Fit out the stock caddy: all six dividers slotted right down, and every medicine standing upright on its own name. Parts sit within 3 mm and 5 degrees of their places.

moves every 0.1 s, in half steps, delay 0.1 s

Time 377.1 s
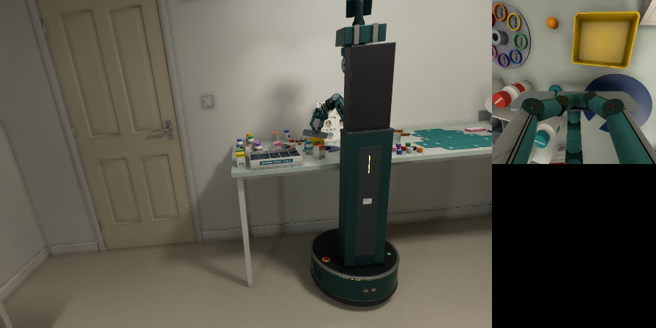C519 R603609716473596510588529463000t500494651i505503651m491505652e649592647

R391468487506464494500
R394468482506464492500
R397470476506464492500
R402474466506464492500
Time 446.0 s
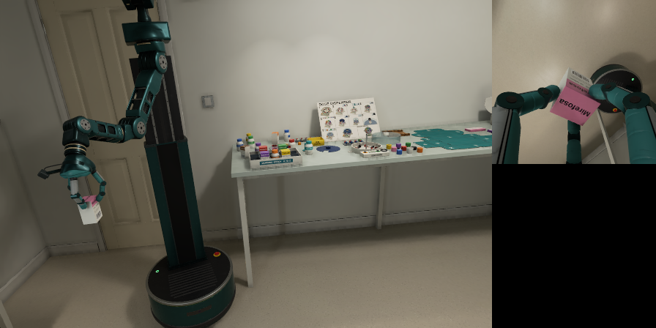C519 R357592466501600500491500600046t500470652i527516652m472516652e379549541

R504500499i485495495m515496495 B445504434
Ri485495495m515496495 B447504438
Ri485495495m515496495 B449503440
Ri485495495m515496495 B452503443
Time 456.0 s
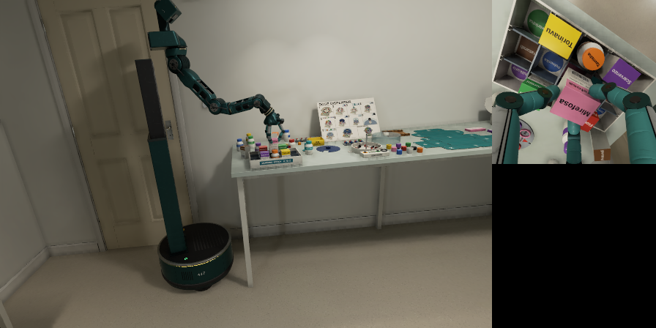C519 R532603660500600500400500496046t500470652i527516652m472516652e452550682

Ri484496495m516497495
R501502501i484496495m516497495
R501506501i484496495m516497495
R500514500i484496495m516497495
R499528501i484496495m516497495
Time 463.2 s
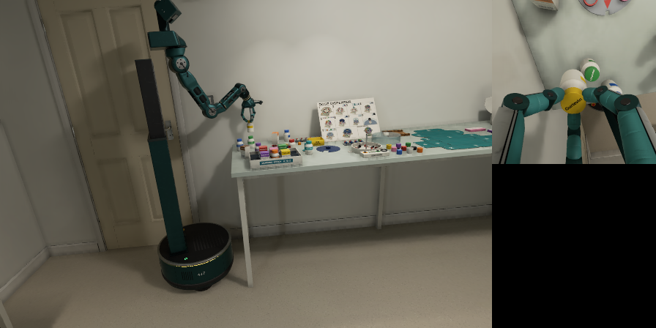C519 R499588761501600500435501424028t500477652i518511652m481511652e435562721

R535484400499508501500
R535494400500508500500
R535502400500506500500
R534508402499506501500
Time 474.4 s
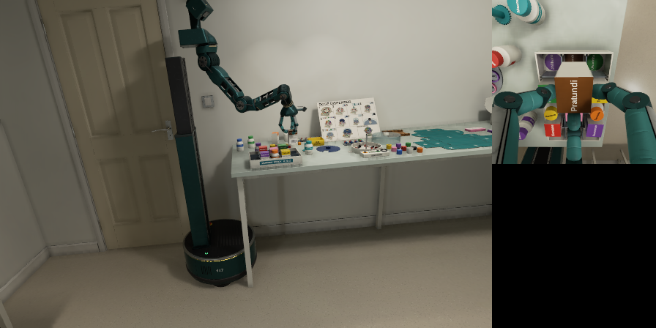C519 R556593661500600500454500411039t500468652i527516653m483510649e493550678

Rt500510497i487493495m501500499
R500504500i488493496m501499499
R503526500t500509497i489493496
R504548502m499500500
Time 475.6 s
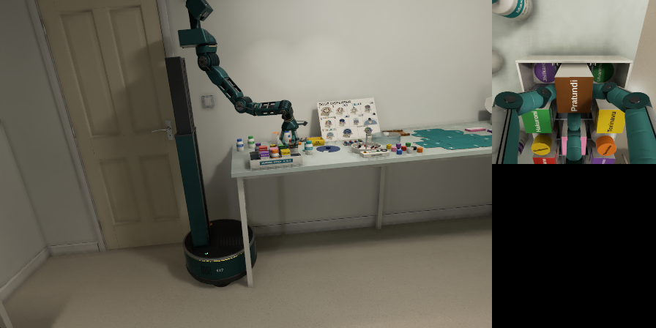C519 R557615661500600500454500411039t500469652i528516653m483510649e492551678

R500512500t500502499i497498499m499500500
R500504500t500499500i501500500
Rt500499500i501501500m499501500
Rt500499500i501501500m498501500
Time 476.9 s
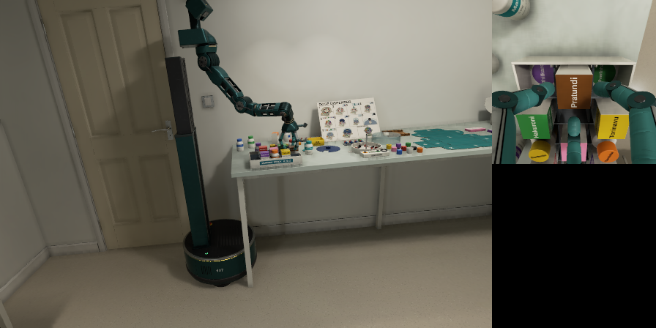C519 R557615661500600500454500411058t500462653i533519653m469518652e492551679

R494474578500486500500t500495500i504502500m494503501
R493484597500482500500t500494500i505503500
R493490609501480501500m495503500
R492496610501480501500
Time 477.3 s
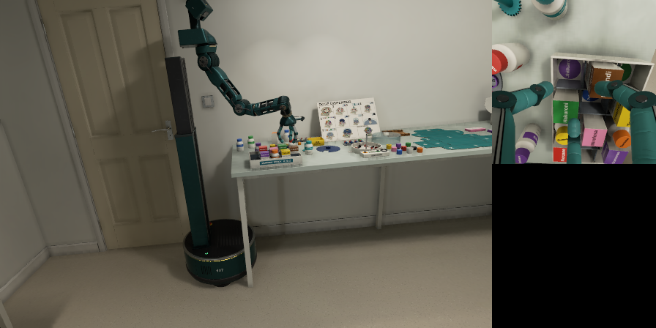C519 R556609676501600500462500407065t500459653i536521653m465520653e489556687

R493500609500480500500
R492502607500480500500
R492502607501480501500
R493502609501482501500
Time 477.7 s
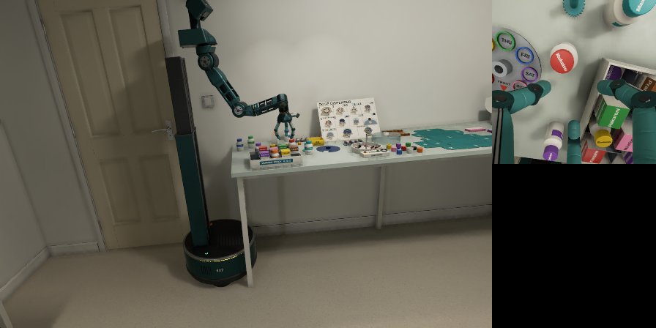C519 R553608699500600500477500403070t500457653i538522653m463522652e485560697

R493504609501482499500
R494506607501480499500
R493504606500480500500
R493504609501480501500
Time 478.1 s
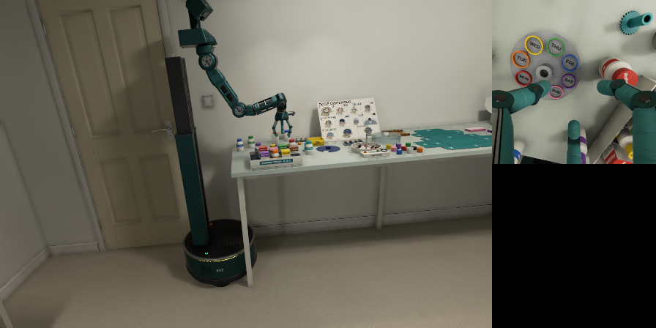C519 R551609723500600500491500400070t500457653i538522653m463522652e484561706

R493504609503480500500
R493504609501480499500
R492504607500480500500
R493504609500482500500
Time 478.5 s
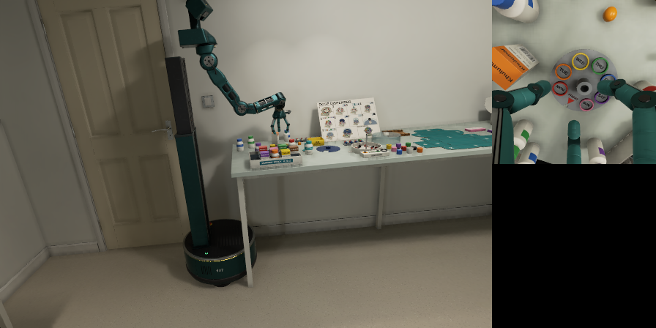C519 R549610747500600500506500400070t500457653i538522653m462522652e486560716

R493504597503484500500
R495504579503486500500
R496502551501490499500
R498500521
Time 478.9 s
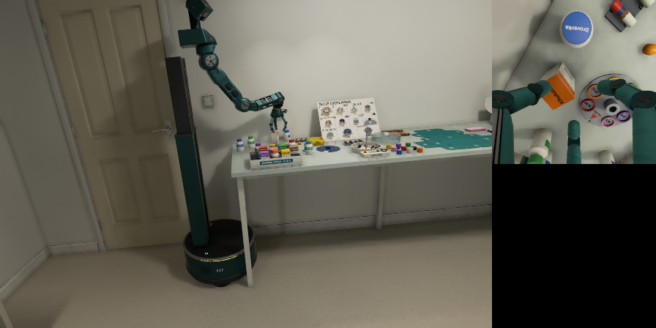C519 R548611767500600500519500402070t500457653i538522653m462522652e490556725

hold
hold
hold
hold
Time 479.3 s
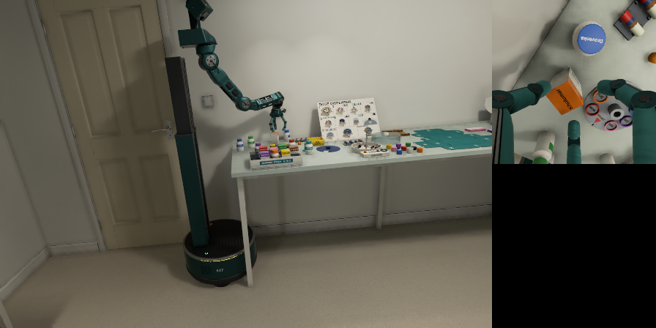C519 R547611770501600500520500402070t500457653i538522653m462522652e490555727

R499510499500498500500
R497522497
R499534496
R501538499t500503500i497498500m502499500
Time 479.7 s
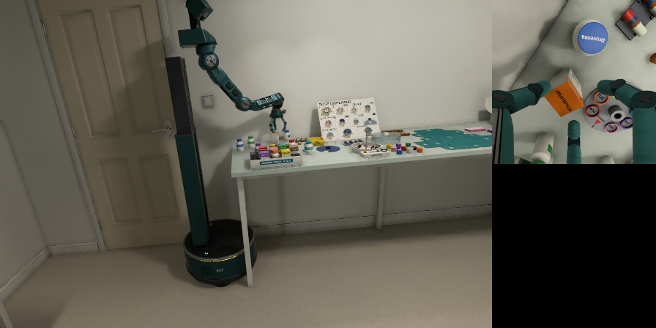C519 R547613770500600500521500402070t500457653i538522653m462522652e490555726

R500526500t500505500i495497500m507496500
R500512500t500505500m504498500
Rt500506500i495497500m504498500
R500502500t500506500i495497499m504498500
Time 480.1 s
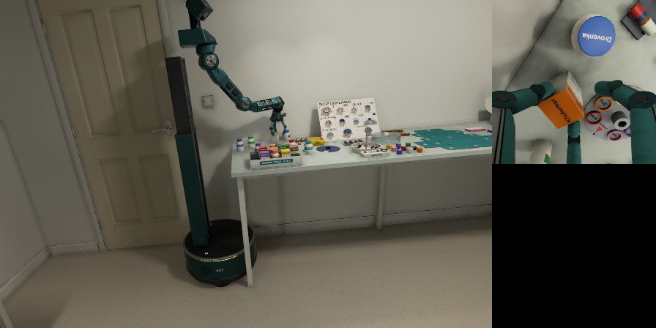C519 R547619770500600500521500402061t500461653i534520653m467519652e490555726

Rt500504499i495497498m505497499
Rt500506498i491495497m510494497
Rt500509497i489494496m514492496
hold
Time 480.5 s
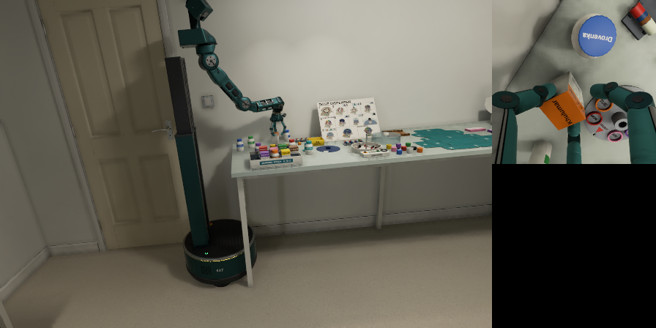C519 R547619770501600500521500402053t500464653i527516651m468518652e490555726

R500494500t500511497i493496498m514492496
R499472499500504500500
R496448493500508500500i499499500m512493496
R491430476500514500500t500509498i502501501m511494497
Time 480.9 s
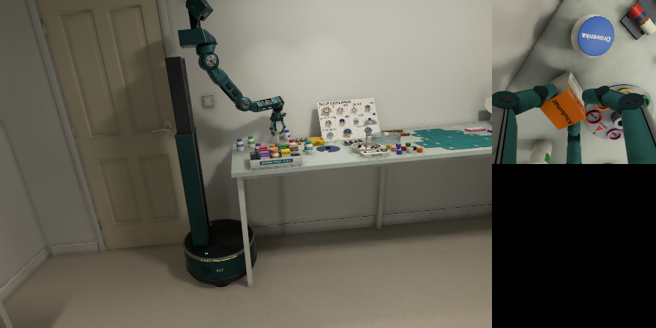C519 R547617770500600500520500402044t500465652i518510648m470517652e490556726

R483426456499522501500t500508498i504502502m509495498
R471442431500528503500t500507498i505503502m507496498
R463464411501532501500t500506498m507496498
R459480401500534500500t500505499i503502501m506496498
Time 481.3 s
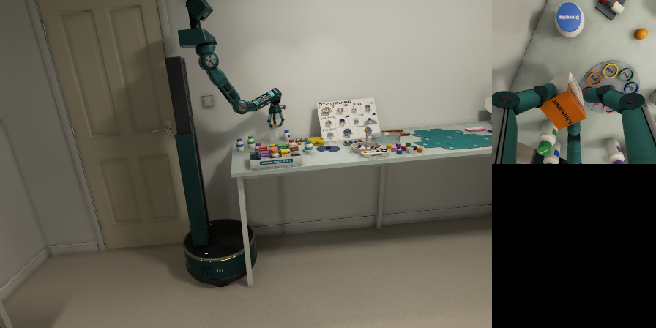C519 R544603761500600500505500400047t500465652i521512650m469518652e484560721

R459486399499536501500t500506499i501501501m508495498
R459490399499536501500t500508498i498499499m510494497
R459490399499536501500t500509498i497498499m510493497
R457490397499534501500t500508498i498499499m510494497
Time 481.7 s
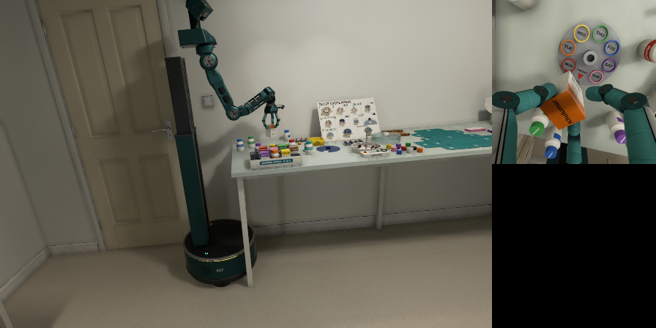C519 R535599739500600501479501402048t500464653i523513651m469518652e471567711

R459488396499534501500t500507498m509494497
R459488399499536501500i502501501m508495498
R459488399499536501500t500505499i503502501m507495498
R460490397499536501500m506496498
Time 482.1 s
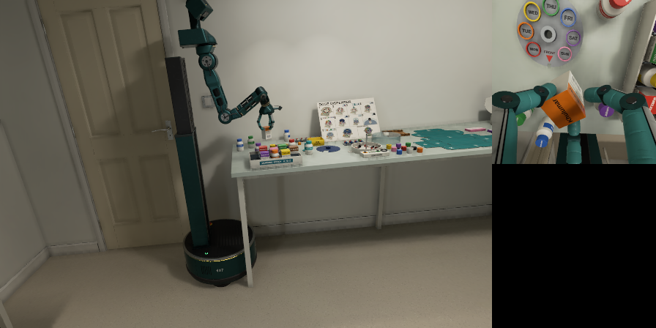C519 R526596716500600501454501411047t500465653i521512650m469518652e460570705

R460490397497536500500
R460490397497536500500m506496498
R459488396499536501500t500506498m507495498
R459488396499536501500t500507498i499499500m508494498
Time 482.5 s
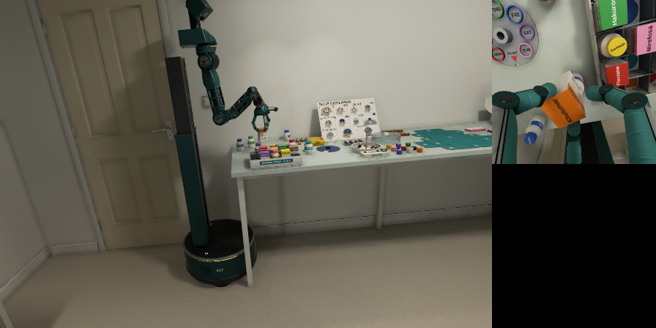C519 R518594694500600501432501427049t500464653i523514651m469518652e454571703

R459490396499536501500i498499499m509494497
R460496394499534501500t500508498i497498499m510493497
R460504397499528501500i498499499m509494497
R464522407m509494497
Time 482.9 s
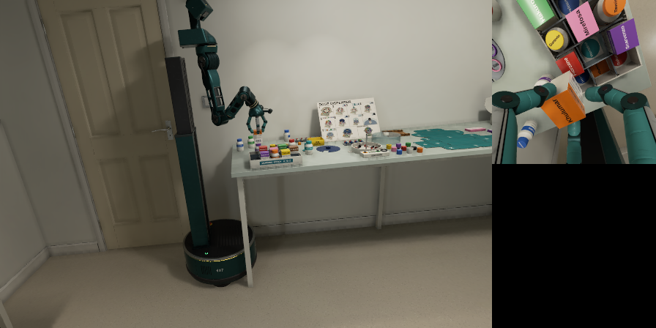C519 R509592672500600501415501448048t500465653i522513650m469518652e453571699

R471540420497500500500t500507498m509494497
R482552446497490500500i501501501m508494498
R491552473497486500500m508494498
R497532491499488501500m508494498
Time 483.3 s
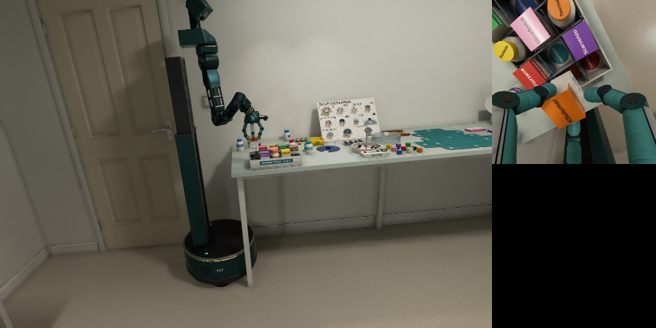C519 R502599655500600501413501451047t500465653i521512650m469518652e453570695

Rt500506499m508494498
Ri501501500m508495498
R500500500t500505499m507495498
Ri502501500m506496498
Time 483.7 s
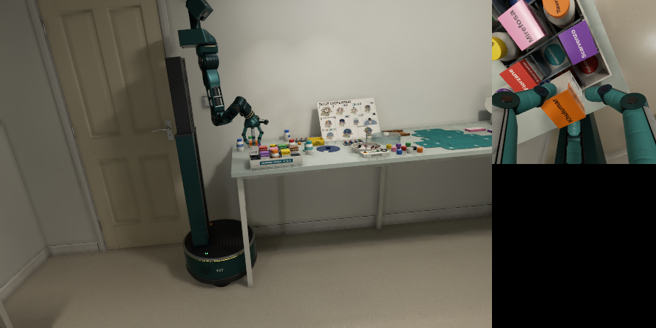C519 R502603654500600500416500446048t500464653i522513651m469518653e452570695

R501506499t500504499i502501501m505496499
R501512499m505496499
R501526501t500506498m506495498
R501540501i499500500m507495498
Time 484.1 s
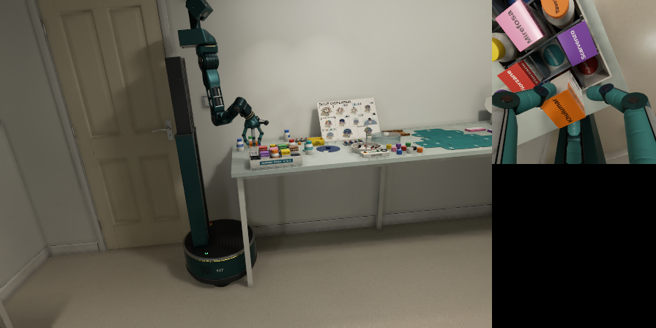C519 R502605654500600500416500446050t500464653i524514651m469518653e452570695

R500546500m507495498
R499544499i499499499m507494498
R500534500i498499499m508494497
R500524500t500505499i499499499m506495498
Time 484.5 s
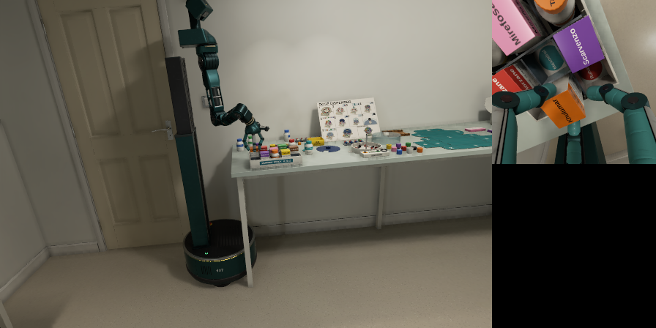C519 R502614654499600500416500446049t500465652i524514651m469518653e451571697

R500514500t500502500i500500501m502498500
R500506500t500499500i502501501m499500500
Rt500499500m499501500
Rt500498500i503502500m498501500
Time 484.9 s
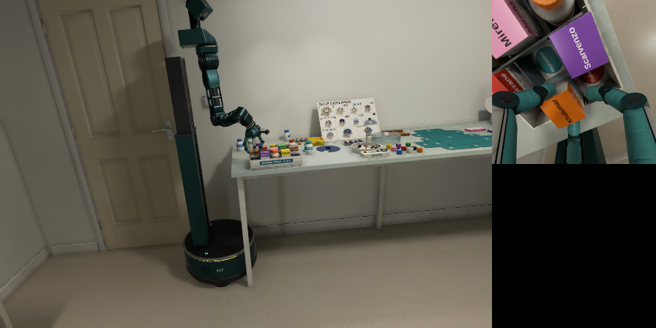C519 R502617654500600500416500446051t500463653i524514651m468519653e450571698

Rt500498500i503502500m498501500
Rt500495500i507504500m495503500
Ri508505501m497502500
Rt500498500i507504501m499501500
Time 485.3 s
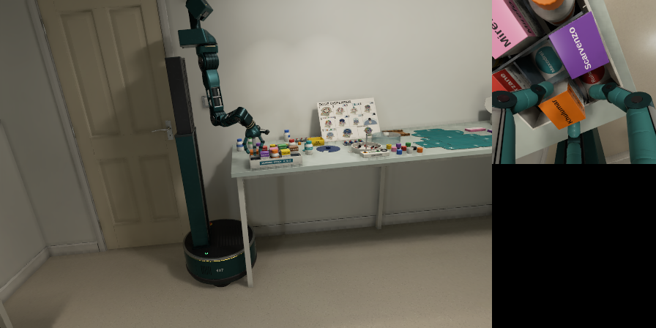C519 R502618654500600500416500446060t500459653i529517651m464521653e450571698

Ri505503501
R500484500t500501500
R500462500
R511448509
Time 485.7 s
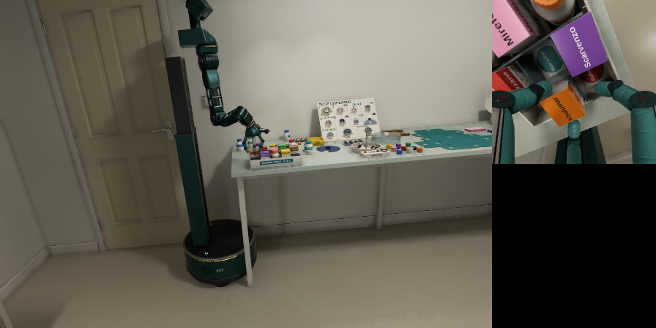C519 R502615654500600500416500446066t500459653i535520653m464521653e450571697

R528450521t500501500i499500500m501499500
R550460538500504500500t500506500i495497500m505497500
R569476553500506500500
R579490563500506500500t500506500i495497500m505497500
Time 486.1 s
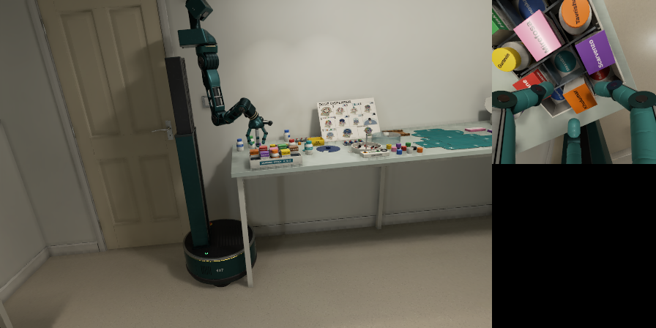C519 R510606660500600500415500448059t500462653i533519653m467519653e453570696

R582500566501508499500t500505500i496497500m505497500
R583506564501508499500t500503499i497498499m504498499
R582508563500508497500t500507498i492495497m508495497
R582508563500508497500t500502499i498499499m502499499
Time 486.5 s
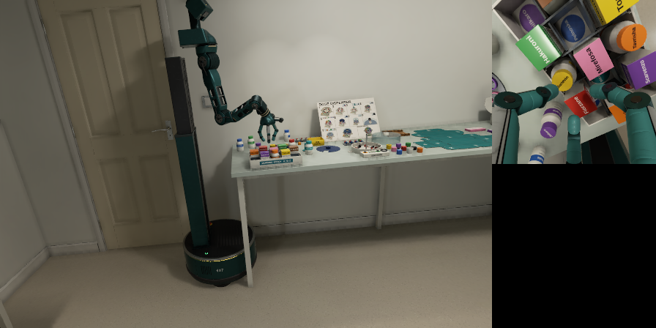C519 R528606674499600500412499452047t500468652i528516652m472516652e458570698

R583508564501506499500t500504499i495497499m505497499
R583508564500506500500t500497501i503502502m498501502
R583508564499508499500
R582508566500508497500m497502501
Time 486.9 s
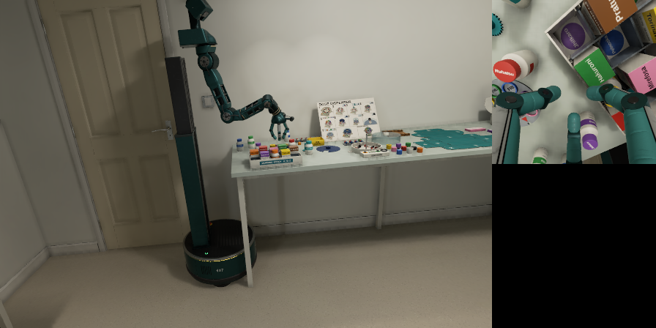C519 R545607688499600500410499457042t500470652i525514652m475514652e467568699

R580508564501506499500
R572506556501506499500
R558504544500506497500
R536502529
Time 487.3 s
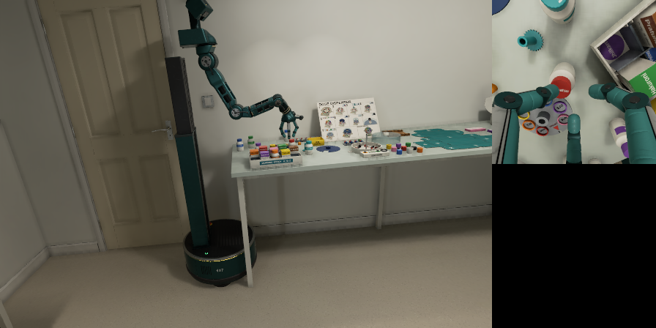C519 R561609702499600500408499462046t500468652i527516653m473516652e480564702

R514502512
R501500501
hold
hold
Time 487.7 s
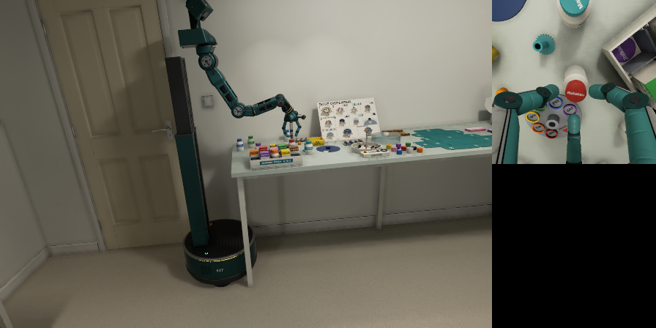C519 R565609704500600500407500463046t500468652i527516653m473516652e483562703

hold
R499510499
R497520497
R499526499
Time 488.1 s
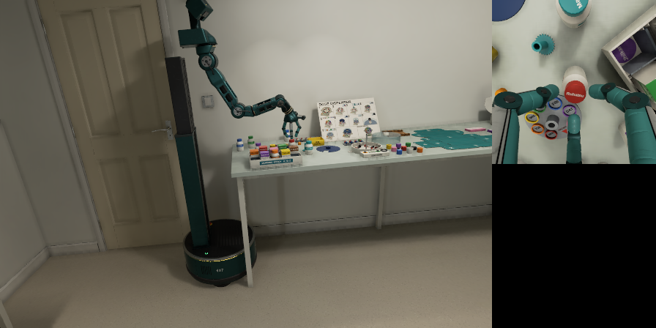C519 R564611704500600500407500463046t500468652i527516653m473516652e483562703

R500526500t500502500i497498500m502499500
R500520500t500504500i495497500m504498500
R500510500t500504500m504498500
R500504500t500504500i495497500m504498500
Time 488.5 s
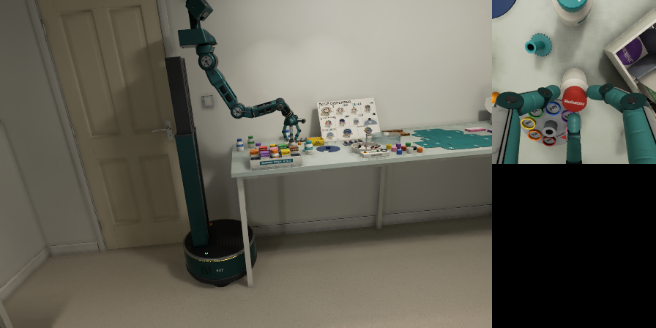C519 R564616704500600500407500463040t500471652i524514653m475514652e482563703

Rt500504500i495497500m504498500
Rt500504500i495497500m504498500
Rt500504500i495497500m504497500
Rt500499500i499499499m501500499
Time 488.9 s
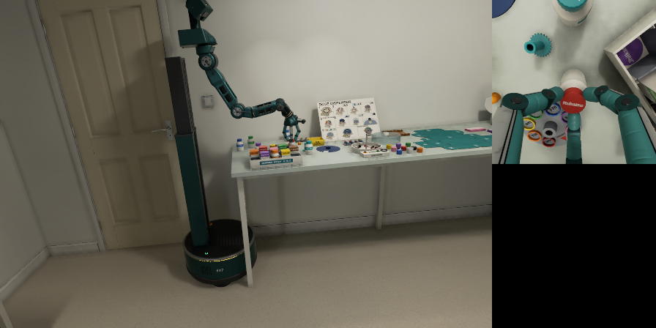C519 R564616704501600500407501463031t500476653i519511653m479512653e482563703

Rt500504498i493496496m507496497
R500496500t500510496i487492493m513493494
R497476497t500513494i483490491m517490491
R493452493500504500500t500512495
R479432481500508500500m516491492
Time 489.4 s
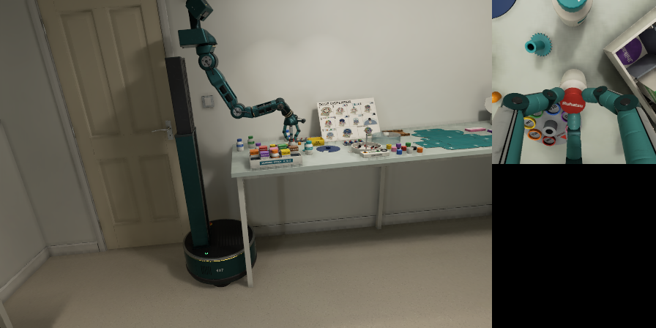C519 R564614704500600500407500463028t500477652i518510652m480511652e482563703

R464420468500514500500
R450426453501520501500
R439438442500524503500
R432452437500526503500
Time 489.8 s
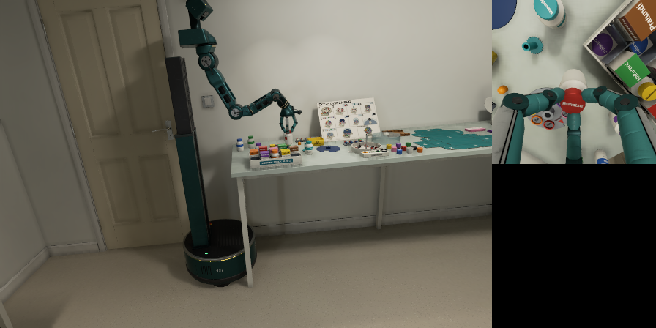C519 R557598697501600500404501472028t500477652i518510652m480511652e479564701

R428464433499528501500
R425474430499530501500
R424478429501530501500
R425482427501530501500
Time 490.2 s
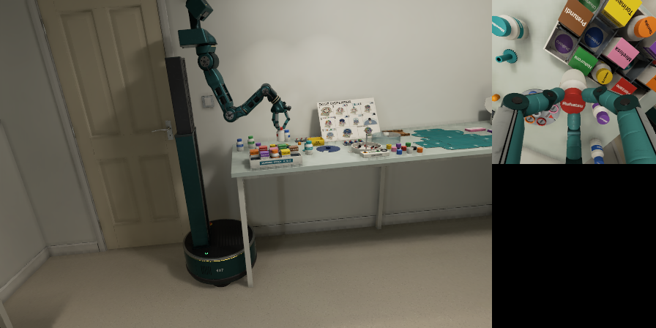C519 R542590683501600500400501492028t500477652i518510652m480511652e471567698

R425488427499530501500
R424492429499530501500
R424494429500530503500
R424496429500530503500
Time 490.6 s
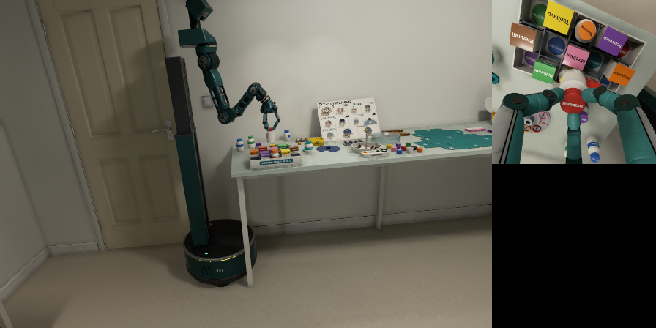C519 R526587667501600500401501515028t500477652i518510652m480511652e462569696

R425500427499530501500
R427508429499528501500
R431518433499526501500
R449528452499520501500
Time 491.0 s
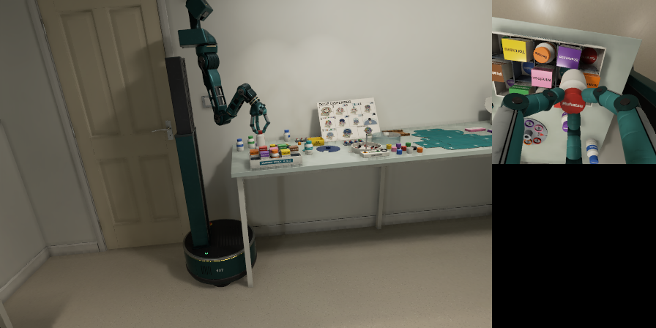C519 R510587651501600501407500536028t500477652i518510652m480511652e457570694

R470532474499512501500
R486522488499506501500
R497508497
hold
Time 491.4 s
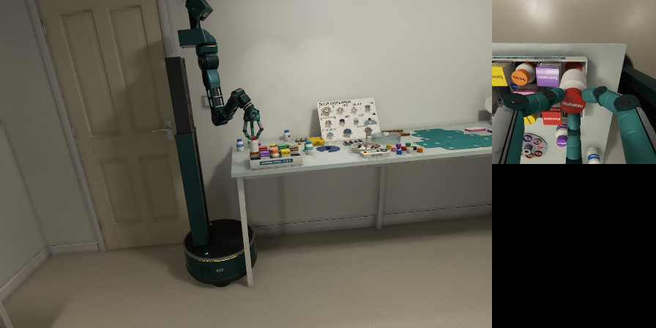C519 R502593644500600500411500546028t500477652i518510652m480511652e453570696

hold
R500516500
R500534500
R499542501
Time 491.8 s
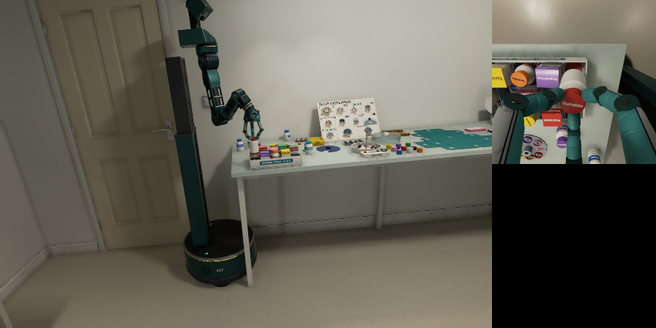C519 R503594644500600500411500546028t500477652i518510652m480511652e452570696

R500540500
R500542500
R500544500
R499546501
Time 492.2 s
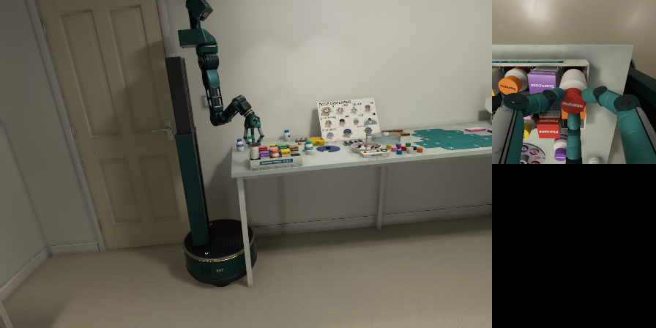C519 R503603644500600500411500546028t500477652i518510652m480511652e450571700

R500544500
R500534500
R500526500t500509496i488493494m512492494
R500514500t500503499i496498498m504497498
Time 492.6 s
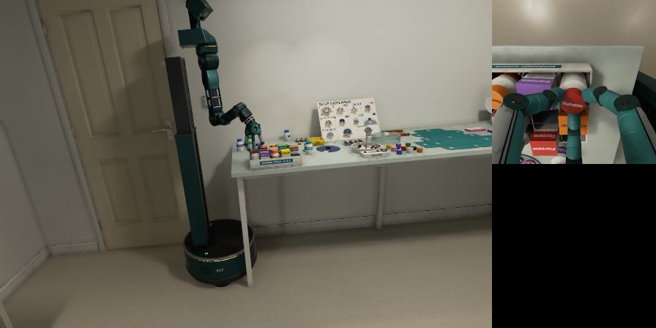C519 R502612644500600500411500546028t500477652i518510652m480511652e448571702

R500504500t500499500i501500500m499500500
Rt500499500
R500500500t500498500i501501500m499501500
Ri501501500m499501500
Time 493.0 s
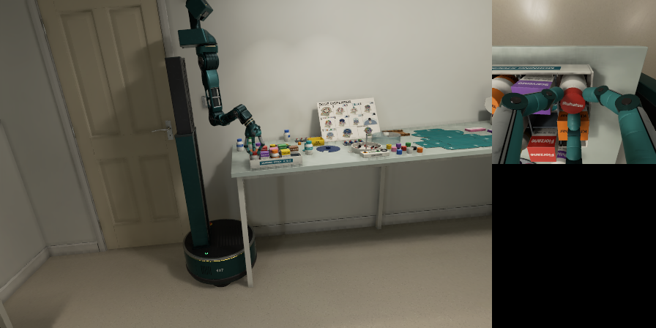C519 R502614644500600500411500546031t500475652i519511652m479512652e447571703

Rt500499500
hold
R501484501i503502500
R506462503m499501500
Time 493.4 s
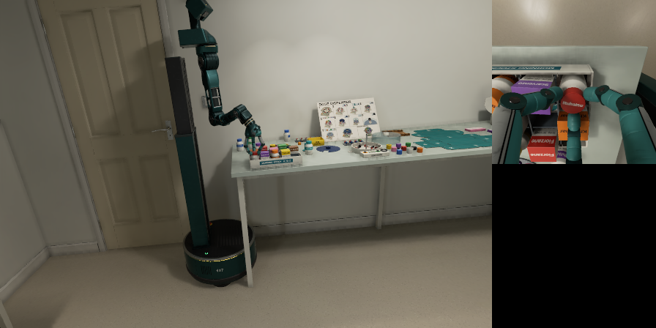C519 R502614644500600500411500546034t500474652i520512652m478513652e447571703

R520448509500496500500t500499500
R536450518500492500500
R560468528500490500500t500495500i504502500m496502500
R584490539500486500500
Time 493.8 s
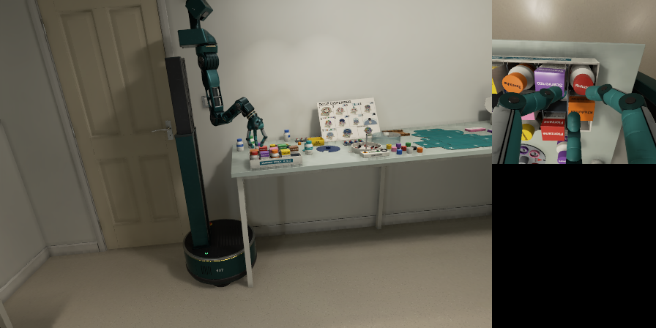C519 R508604646500600500410500543037t500473652i523513652m477514652e450571700

R597502543500484500500
R599506546501484499500i502501500
R599508546501484499500
R598508545500484500500
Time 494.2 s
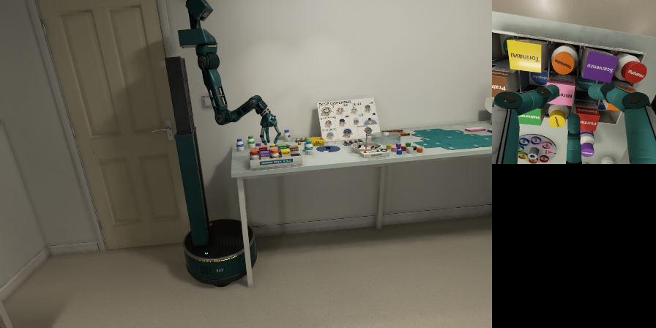C519 R528605656500600500405500532045t500469652i527515653m473515652e459570697

R596508546500484500500
R596506546501482499500
R599506546500482497500
R598508545500484497500
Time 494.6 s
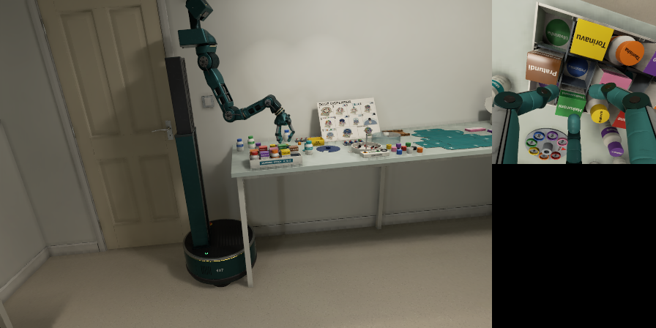C519 R549606667499600500402499520046t500469652i527516653m473515652e472566695

R596508546501484499500
R598506545501484499500
R598506545500484497500
R598508545500482497500
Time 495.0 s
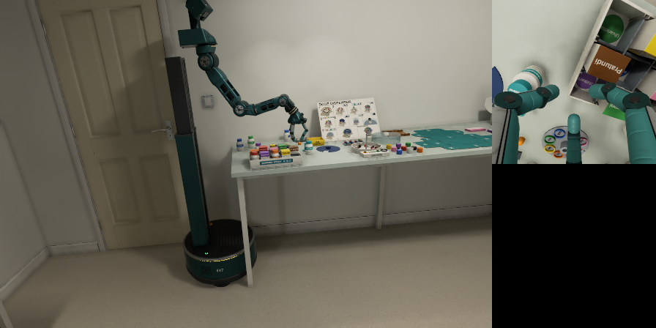C519 R571608677499600500400499508046t500469652i527516653m473515652e488559695

R588506540499484499500
R571504532499488499500
R543502519
R515500507501498499500
